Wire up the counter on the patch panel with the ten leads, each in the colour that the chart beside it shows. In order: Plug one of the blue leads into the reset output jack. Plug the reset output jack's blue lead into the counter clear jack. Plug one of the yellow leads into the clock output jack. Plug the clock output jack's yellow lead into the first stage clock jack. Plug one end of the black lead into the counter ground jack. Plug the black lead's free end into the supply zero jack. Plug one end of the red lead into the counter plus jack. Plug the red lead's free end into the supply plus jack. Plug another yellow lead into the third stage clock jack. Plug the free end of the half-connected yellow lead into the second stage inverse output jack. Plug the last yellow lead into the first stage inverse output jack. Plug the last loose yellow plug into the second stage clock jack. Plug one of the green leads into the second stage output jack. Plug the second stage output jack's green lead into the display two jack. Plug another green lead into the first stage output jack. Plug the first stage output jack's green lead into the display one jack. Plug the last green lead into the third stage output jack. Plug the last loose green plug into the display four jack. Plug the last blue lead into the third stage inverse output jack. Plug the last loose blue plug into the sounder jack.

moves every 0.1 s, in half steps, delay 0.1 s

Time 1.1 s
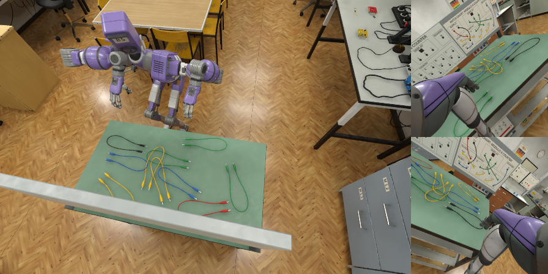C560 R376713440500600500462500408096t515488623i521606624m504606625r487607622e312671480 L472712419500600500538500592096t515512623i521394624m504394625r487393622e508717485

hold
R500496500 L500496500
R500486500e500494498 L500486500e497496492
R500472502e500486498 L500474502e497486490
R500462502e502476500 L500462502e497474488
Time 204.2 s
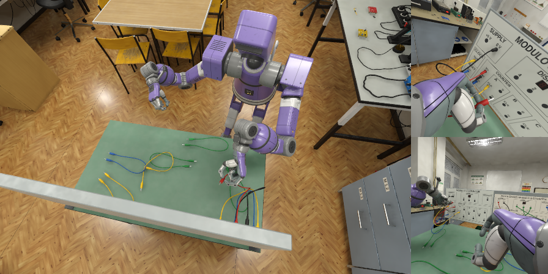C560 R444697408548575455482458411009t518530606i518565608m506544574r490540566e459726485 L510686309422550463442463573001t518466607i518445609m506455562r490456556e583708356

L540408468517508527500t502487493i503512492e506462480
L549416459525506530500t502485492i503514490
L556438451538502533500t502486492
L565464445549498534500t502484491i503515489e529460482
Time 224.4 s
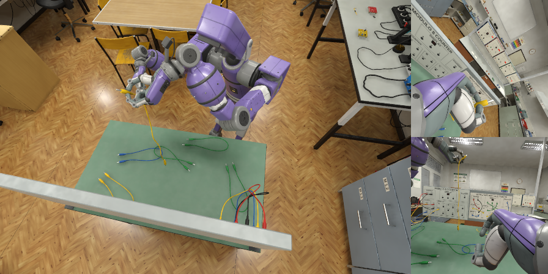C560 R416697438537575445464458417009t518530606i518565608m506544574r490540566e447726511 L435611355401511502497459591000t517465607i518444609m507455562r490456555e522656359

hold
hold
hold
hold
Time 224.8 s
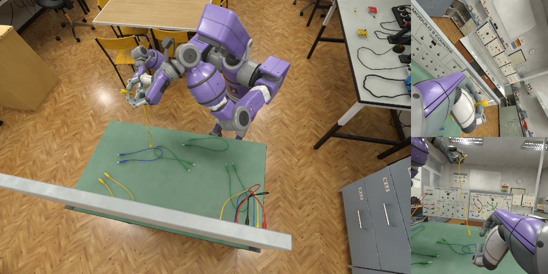C560 R416697438537575445464458417009t518530606i518565608m506544574r490540566e447726511 L435611355401511502497459591000t517465607i518444609m507455562r490456555e522656359

hold
hold
hold
hold
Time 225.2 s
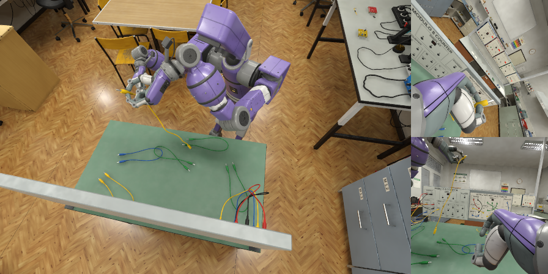C560 R416697438537575445464458417009t518530606i518565608m506544574r490540566e447726511 L435611355401511502497459591000t517465607i518444609m507455562r490456555e522656359

hold
hold
hold
hold
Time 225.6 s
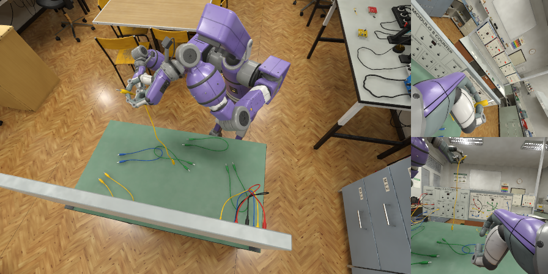C560 R416697438537575445464458417009t518530606i518565608m506544574r490540566e447726511 L435611355401511502497459591000t517465607i518444609m507455562r490456555e522656359

hold
hold
hold
hold
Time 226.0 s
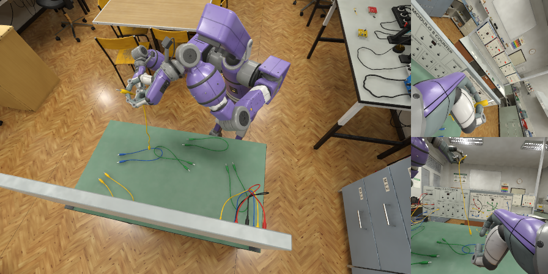C560 R416697438537575445464458417009t518530606i518565608m506544574r490540566e447726511 L435611355401511502497459591000t517465607i518444609m507455562r490456555e522656359

hold
hold
hold
hold
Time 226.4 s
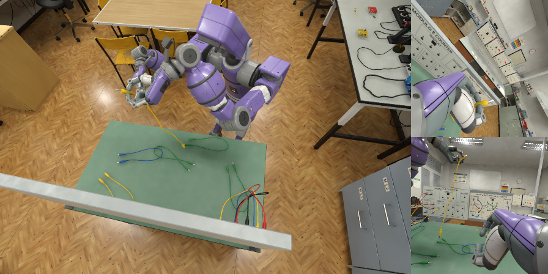C560 R416697438537575445464458417009t518530606i518565608m506544574r490540566e447726511 L435611355401511502497459591000t517465607i518444609m507455562r490456555e522656359

hold
hold
hold
hold
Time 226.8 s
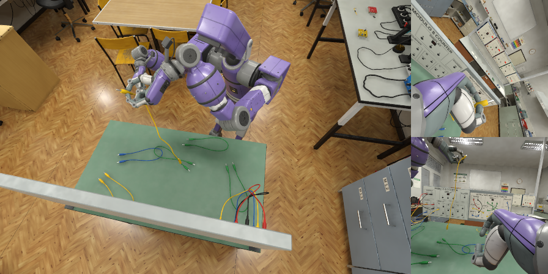C560 R416697438537575445464458417009t518530606i518565608m506544574r490540566e447726511 L435611355401511502497459591000t517465607i518444609m507455562r490456555e522656359

hold
Lt500488493i503513491m500500501r500501501
hold
hold
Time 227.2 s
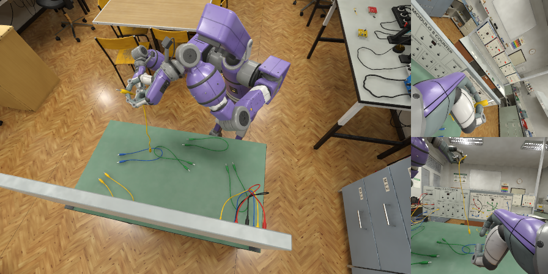C560 R416697438537575445464458417009t518530606i518565608m506544574r490540566e447726511 L435611355401511502497459591000t517465607i518444609m507455562r490456555e522656359

hold
hold
hold
hold
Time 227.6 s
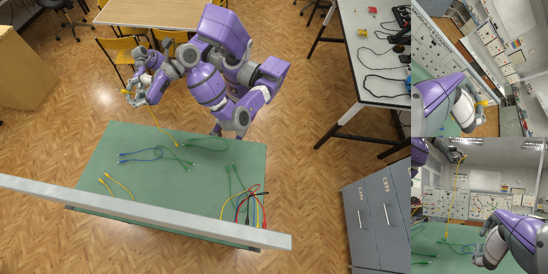C560 R416697438537575445464458417009t518530606i518565608m506544574r490540566e447726511 L435611355401511502497459591000t517465607i518444609m507455563r490457556e522656359

hold
hold
hold
hold
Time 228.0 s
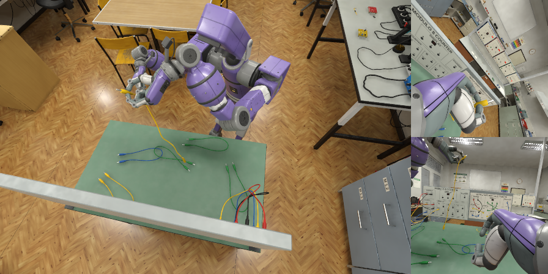C560 R416697438537575445464458417009t518530606i518565608m506544574r490540566e447726511 L435611355401511502497459591000t517465607i518444609m507455563r490457556e522656359

hold
L507506489
L514510476
L527520456e534518471
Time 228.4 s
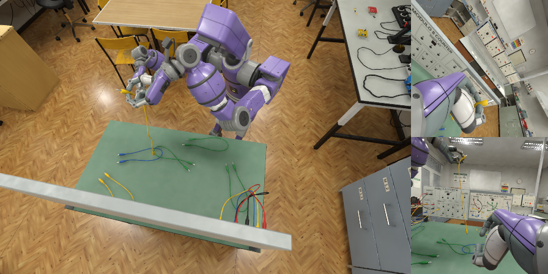C560 R415697438537575445464458417009t518530606i518565608m506544574r490540566e447726511 L436611355401511502497459591000t517465607i518444609m507455563r490457556e522656359

L535528445e552520460
L541546435502498499500e558538457
L543566431506496498500e549562465
L537584441513492497500
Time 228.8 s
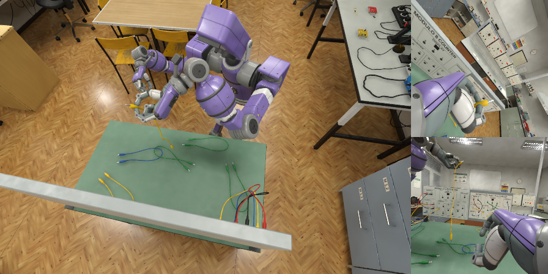C560 R416698438537575445464458417009t518530606i518565608m506544574r490540566e447727511 L443618343401512501496459591000t517465607i518444609m507455563r490457556e532662352

L527610446521488494500
L520616451525484493500t500487493
L514618453532480493500t500488493
L512622453537476492500e514556502
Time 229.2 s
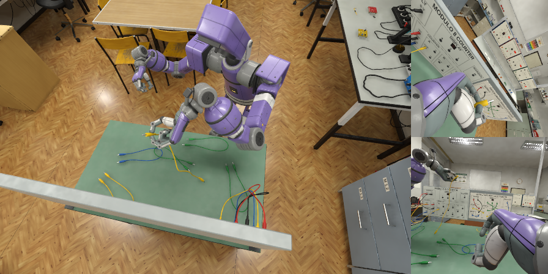C560 R416697438537575445464458417009t518530606i518565608m506544574r490540566e447726511 L450639331401514495488447584000t517465607i518444609m507455563r490457556e539678348

L507622454540474489500e509548505
L505622458543472490500e500544510
L504622459544472488500t500487493e494542512
L504622459544472488500t500488493e493540513
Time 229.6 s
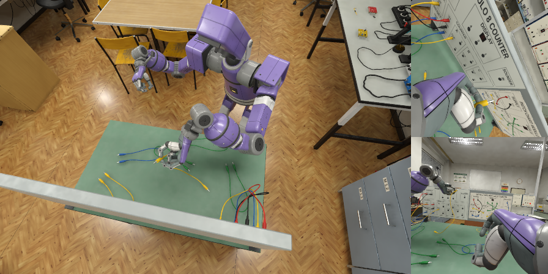C560 R416697438537575445464458417009t518530606i518565608m506544574r490540566e447726511 L452666321404523482471427562000t517465607i518444609m507455563r490457556e541689349

L504620459543472490500i503514490e494534515
L504616456538474491500i503513491
L503608455532478493500t500487493i503514491
L503594455525482493500t501485491i503516489
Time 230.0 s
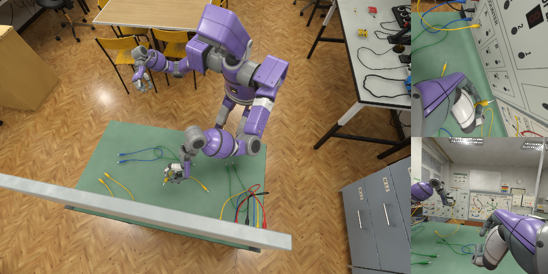C560 R416697438537575445464458417009t518530606i518565608m506544574r490540566e447726511 L453692312411537473456415529000t517465607i519445609m507455563r490457556e540697352

L501578456519486495500t501482490i504518487
L501562459513492497500t502480488i504520485
L499548460509494498500t503478486i505521483
L495526458t503476484i505523481
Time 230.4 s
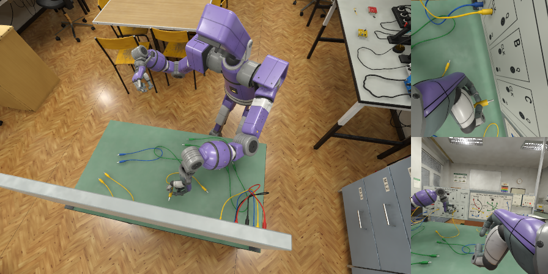C560 R415697438537575445464458417009t518530606i518565608m506544574r490540566e447726511 L454710302415544471451413510000t516465607i519444609m507455563r490457556e538700354

L492508458
L493500468e490468490
L495498481e495476491
L499498488t503478485i505522482e498486497
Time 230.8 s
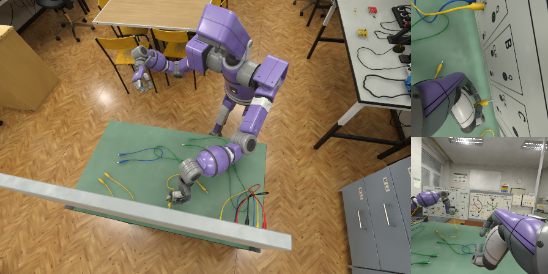C560 R415697438537575445464458417009t518530606i518565608m506544574r490540566e447727511 L452714293416545470451413508000t516465607i519444609m507455563r490457556e535694353

L498500494t502482489i504519486m500500499r500499499e497492500
Lt501486492i503515490m500499498r500499498
L500500500t501489493i503513491r500499499
Lm499500500
